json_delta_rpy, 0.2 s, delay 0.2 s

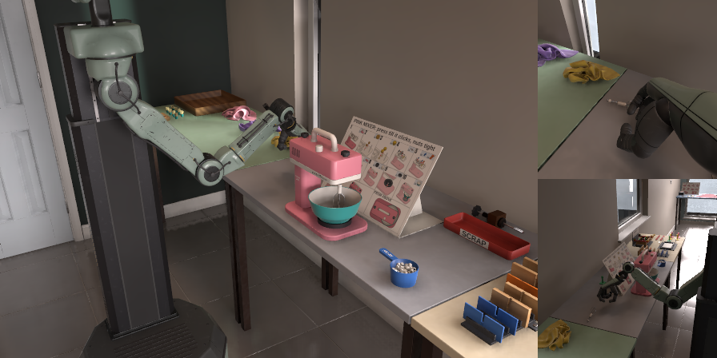R -26 663 898, -43 -8 -90, -10 99 -4, 11, tips 22 35 129, 23 78 131, 8 52 89, -13 48 80. Base. Camera 1576 -300 1549, -81 44 -39, 49 87 -3

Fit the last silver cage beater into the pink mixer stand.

{"arm": {"position": {"x": -22.5, "y": 31.8, "z": -17.6}, "rotation": {"roll": 1.6, "pitch": -7.7, "yaw": 1.4}}}
